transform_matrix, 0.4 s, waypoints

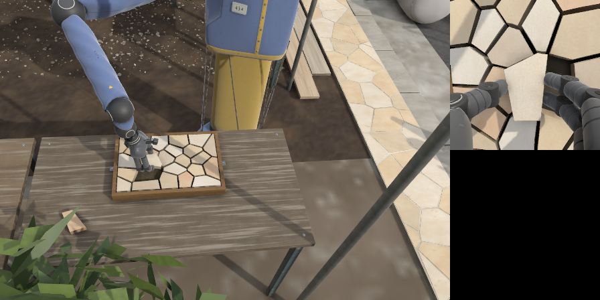R 695 -340 89, -21 20 -96, 97 12 -19, 48, tips 0 -35 176, 15 36 178, -15 35 177. Base. Camera 1591 -16 1369, -62 -1 -79, -12 99 9
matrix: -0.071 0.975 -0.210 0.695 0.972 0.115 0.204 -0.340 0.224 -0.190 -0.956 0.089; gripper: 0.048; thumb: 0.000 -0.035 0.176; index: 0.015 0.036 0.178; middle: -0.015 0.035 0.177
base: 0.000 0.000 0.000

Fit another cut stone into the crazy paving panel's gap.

matrix: -0.082 0.974 -0.211 0.695 0.971 0.125 0.202 -0.341 0.223 -0.188 -0.956 0.080; gripper: 0.034; thumb: 0.000 -0.017 0.171; index: 0.015 0.019 0.174; middle: -0.015 0.024 0.175
